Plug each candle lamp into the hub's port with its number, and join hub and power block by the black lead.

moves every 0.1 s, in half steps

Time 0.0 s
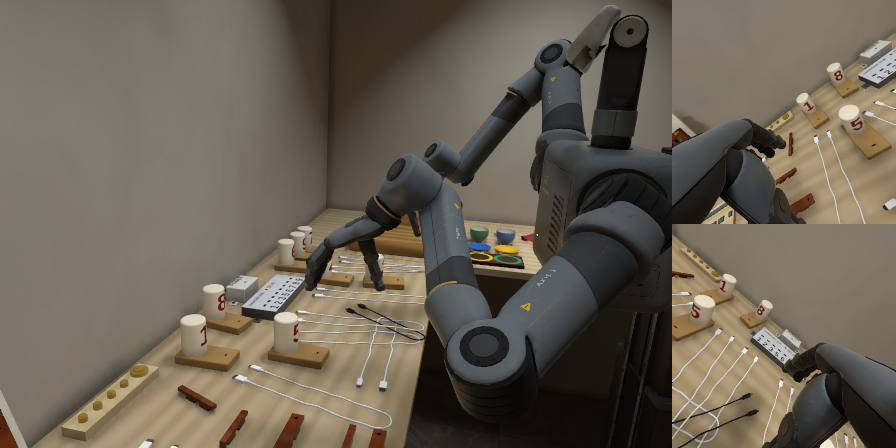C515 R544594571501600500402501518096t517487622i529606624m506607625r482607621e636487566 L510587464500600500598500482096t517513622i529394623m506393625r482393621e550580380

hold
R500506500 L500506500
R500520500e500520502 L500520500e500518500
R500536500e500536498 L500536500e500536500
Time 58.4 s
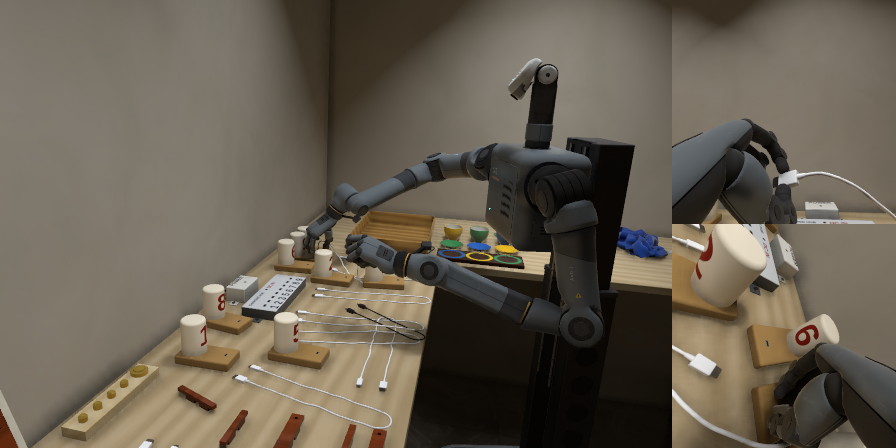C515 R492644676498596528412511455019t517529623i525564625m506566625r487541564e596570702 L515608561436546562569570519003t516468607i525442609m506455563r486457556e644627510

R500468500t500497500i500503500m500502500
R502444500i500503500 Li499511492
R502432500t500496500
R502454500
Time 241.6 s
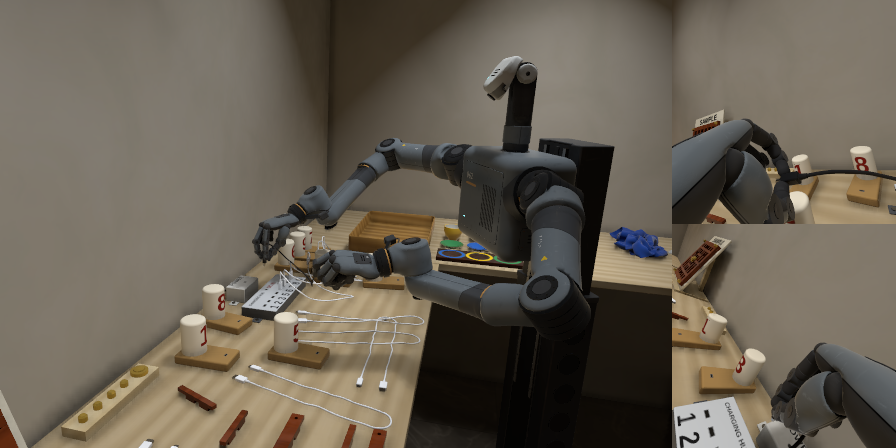C515 R458621589474593475415466459000t518542623i524550625m506558625r486543556e550556674 L498610521431569521570558541000t516465607i525446609m506456564r487458557e597588446

R487560517531504499500 L536496513514492536500e529536512
R492562512520502500500t503526488i499485494m500484492 L534498515513492532500
R497556505510500500500t502523490i499487495m500485493 L534496515512494528500
R498544502t502521491i499488495m500487494 L531496511509496523500
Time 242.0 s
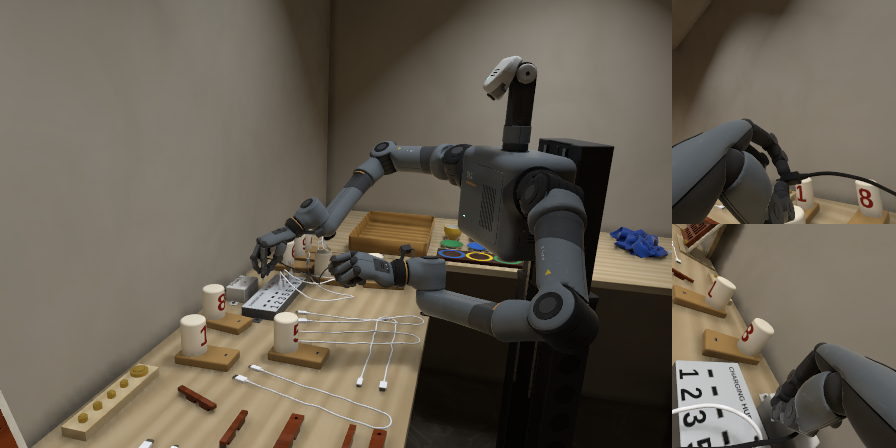C515 R456632592475596487415471456000t517541623i524550625m506558625r486543556e546559670 L504609523417552522555567549000t516465607i525446609m506456564r487458557e603596449

R500524500 L520498508505498513500
hold
R500500498 L500500500
hold
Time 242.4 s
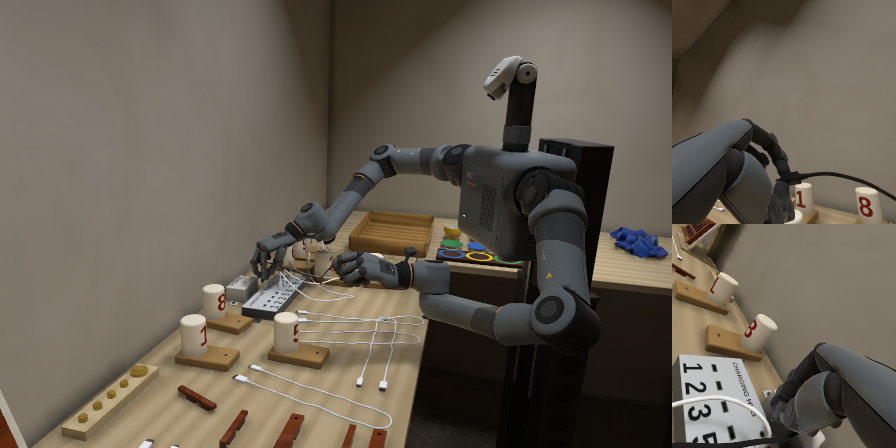C515 R456636592474596487415471456000t517541623i524550625m506558625r486543556e546561670 L506609524414546522551569551000t516465607i525446609m506456564r487458557e604598449

hold
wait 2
R505502503502502498500
R509506504503502495500
R509508502505500493500
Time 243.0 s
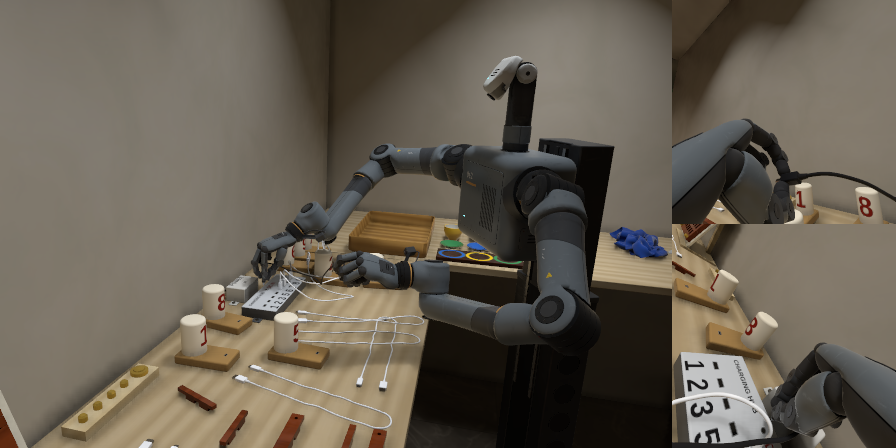C515 R457636593476596489414473456000t517541623i524550625m506558625r486543556e546560669 L506608524414546522551569551000t516465607i525446609m506456564r487458557e604598449

R509510502505500493500
R506510501
R502510500
R500512500
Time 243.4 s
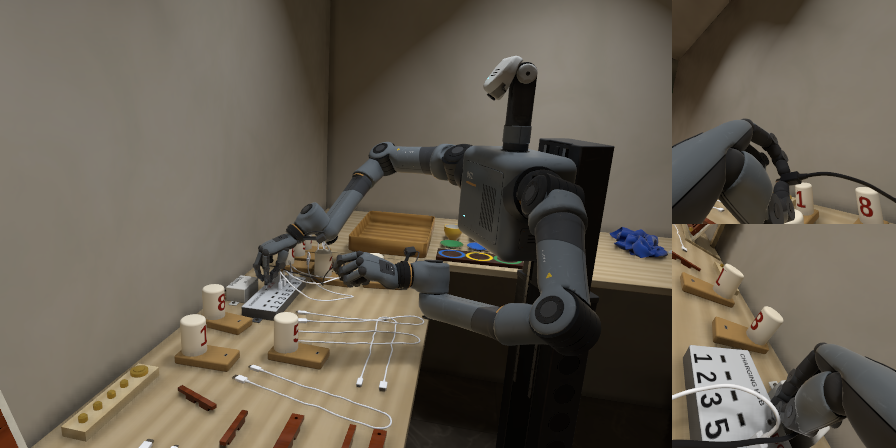C515 R458639593479597491413477456000t517541623i524550625m506558625r486543556e545560669 L506608524414546522551569551000t516465607i525446609m506456564r487458557e604598449

R500512502
R500512502
R500512502e495500495
R502510502t503524489i499487494m500485493e495498495
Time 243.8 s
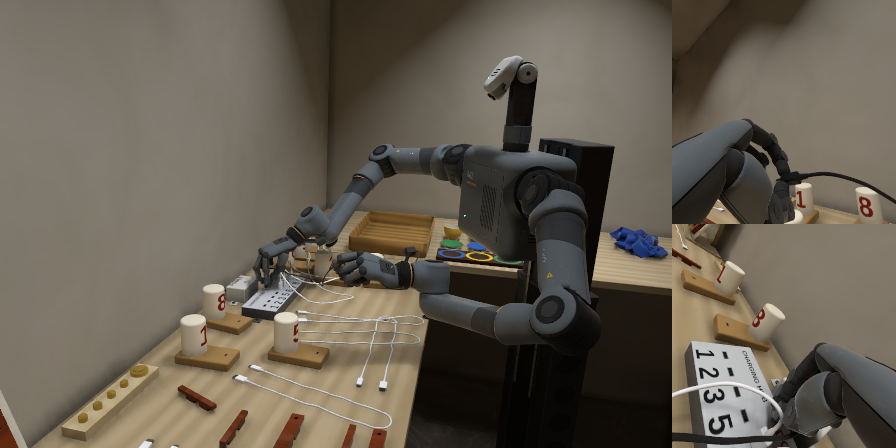C515 R458640593479597490413477456000t517541623i524550625m506558625r486543556e545561668 L506608524414546522551569551000t516465607i525446609m506456564r487458557e604597449

Rt503527487i499485493m500484492e500500500
Rt504530485i499483492m500483491
R500508502
hold
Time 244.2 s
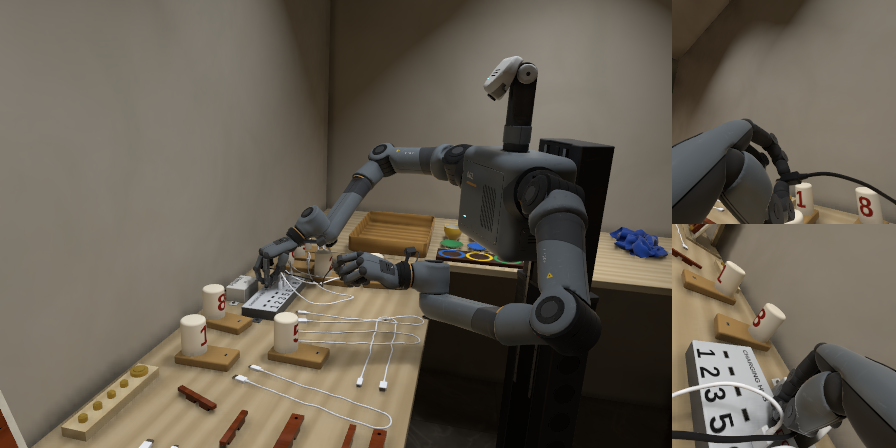C515 R458641593479597490413477456000t517541623i524550625m506558625r486543556e545560668 L506608524414546522551569551000t516465607i525446609m506456564r487458557e604598449

hold
R500514502t504531484m500482491
R500520502t504532483i499482492m500481490
R501526504
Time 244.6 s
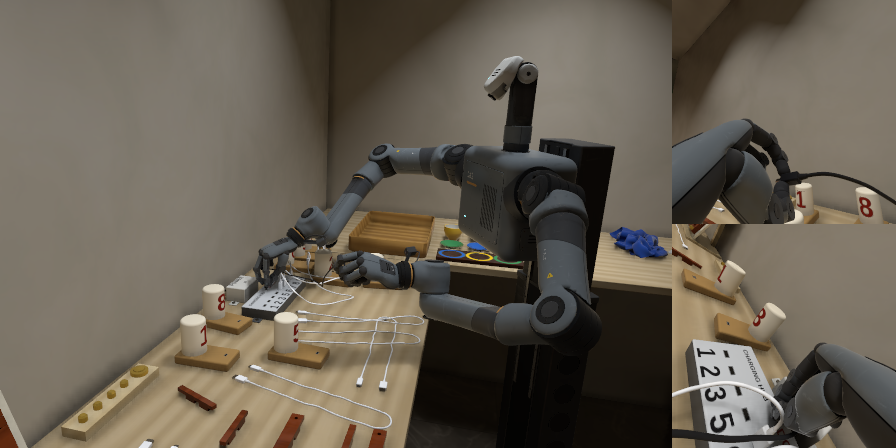C515 R458641593478597490413476456000t517542623i524550625m506558625r486543556e545561668 L507608524414546522551569551000t516465607i525446609m506456564r487458557e604598449

R501528504
R501526504
R499520504
hold
hold
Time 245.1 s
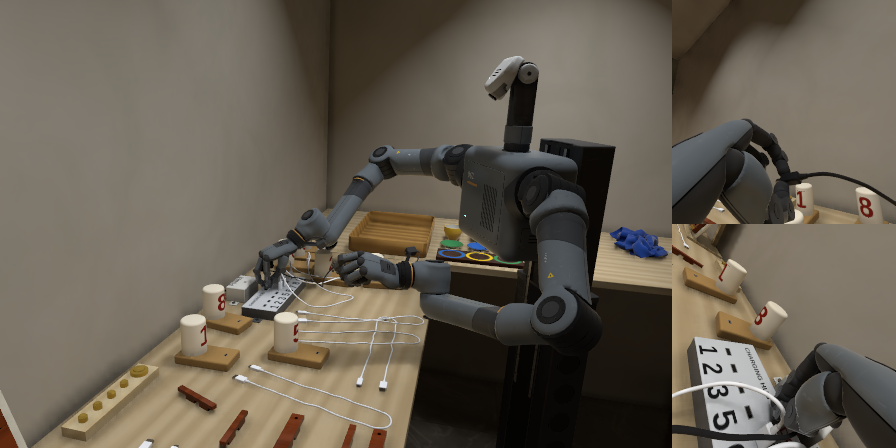C515 R458642593478597490414476456000t517542623i524550625m506558625r486543556e545562668 L507608524414546522551569551000t516465607i525446609m506456564r487458557e604598449

hold
R499518504
R498508502
R500500500m500481490
R500500500t503522490i499489495m500487493r500499503
Rt501503497i501505500m500498497r500499505
